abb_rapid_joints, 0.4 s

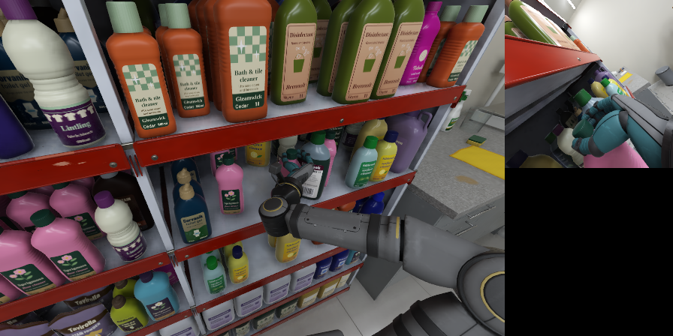R joints -92 -44 -65 136 46 -84 20, 500 -45 1247, 100 6 3, 6 -100 -2, 28, tips 13 17 105, 20 58 105, 5 58 105. Torso joints 585. Base. Head -9 37. Camera 25 144 1572, 79 -13 -60, -16 -99 0
MoveAbsJ [-91.6,-43.9,-65.0,136.2,45.7,-84.0,20.4], vmax, fine, tool0;
g_MoveTo 28.1;
Set_thumb [12.9,17.0,104.5];
Set_index [20.0,57.5,105.3];
Set_middle [5.5,58.0,105.2];
Set_torso [584.9];
Set_base [0.0,0.0,0.0];
Set_head [-9.1,36.6];

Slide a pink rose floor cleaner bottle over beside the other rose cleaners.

MoveAbsJ [-91.1,-44.0,-63.8,135.4,46.5,-83.7,19.2], vmax, fine, tool0;
g_MoveTo 10.3;
Set_thumb [13.8,37.3,99.2];
Set_index [19.1,48.6,103.0];
Set_middle [4.6,50.1,101.9];
Set_head [-9.0,36.6];
